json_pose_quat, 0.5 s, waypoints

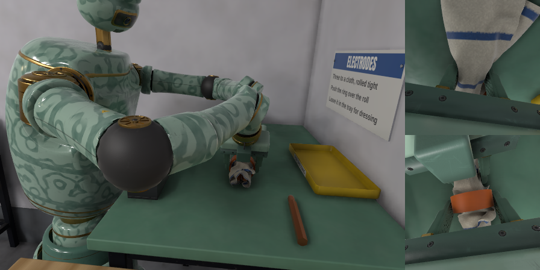R 517 -98 899, 5 52 -86, 100 -9 0, 66. L 523 -51 877, -2 -24 -97, 99 -11 0, 41. Base. Camera 446 -752 1184, -5 95 -30, 100 6 3
{"right": {"position": [0.517, -0.098, 0.899], "rotation": [0.182, -0.713, -0.648, -0.198], "gripper": 0.066}, "left": {"position": [0.523, -0.051, 0.877], "rotation": [0.081, 0.739, 0.663, -0.088], "gripper": 0.041}, "base": [0.000, 0.000, 0.000]}

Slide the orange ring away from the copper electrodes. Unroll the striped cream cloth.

{"right": {"rotation": [0.182, -0.713, -0.648, -0.199], "gripper": 0.052}, "left": {"position": [0.522, -0.051, 0.876], "gripper": 0.024}}
